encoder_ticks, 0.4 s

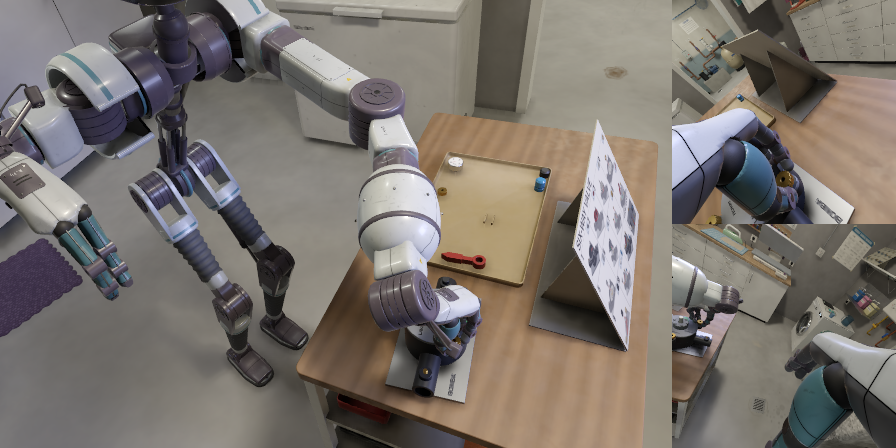R joints 103 94 -42 126 -88 88 -146, 496 -455 1293, 0 0 -100, 100 0 0, 119, tips 21 -14 152, 30 130 154, 6 130 155. L joints 106 -3 -92 50 59 -111 134, 859 -65 921, 0 0 -100, -10 -100 0, 21, tips 22 -37 153, 33 -79 154, 9 -78 155. Torso joints 463. Base. Camera 1124 -569 1795, -52 49 -69, 76 64 -12
3223,3119,1569,3486,1048,3045,382,119,21,-14,152,30,130,154,6,130,155,3259,2015,1003,2615,2719,790,3575,21,22,-37,153,33,-79,154,9,-78,155,463,0,0,2048

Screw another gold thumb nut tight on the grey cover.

3222,3119,1568,3487,1048,3044,383,119,21,-14,152,30,130,154,6,130,155,3284,2119,952,2824,2664,935,3368,4,22,-45,152,33,-75,154,9,-73,153,464,0,0,2048
